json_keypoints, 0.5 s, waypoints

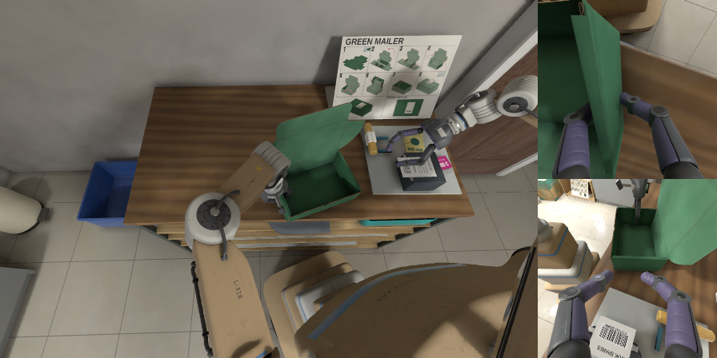R 392 -278 178, 3 79 -62, 100 -4 0, 40, tips 0 -29 146, 0 28 146. L 442 91 24, 0 -11 -99, 0 99 -11, 3, tips 0 -5 144, 0 -24 145. Base. Camera 185 222 810, 39 -16 -91, -37 -93 0
{"right": {"points": [388.7, -373.0, 251.4, 362.0, -277.4, 177.6, 422.0, -279.5, 177.6], "thumb": [0.0, -28.9, 146.3], "index": [0.0, 27.7, 146.5]}, "left": {"points": [441.6, 104.3, 143.7, 441.8, 102.9, 23.1, 441.8, 80.0, 25.6], "thumb": [0.0, -4.7, 143.6], "index": [0.0, -24.4, 144.5]}, "base": [0.0, 0.0, 0.000]}

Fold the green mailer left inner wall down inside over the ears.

{"right": {"points": [388.6, -370.9, 252.1, 362.0, -275.4, 178.1, 422.1, -277.5, 178.1], "thumb": [0.0, -29.3, 146.4], "index": [0.0, 27.8, 146.4]}, "left": {"points": [441.7, 105.8, 143.4, 441.8, 102.9, 23.0, 441.8, 83.0, 25.2], "thumb": [0.0, -23.5, 130.9], "index": [0.0, 2.9, 134.2]}, "base": [-2.1, -18.5, 0.027]}
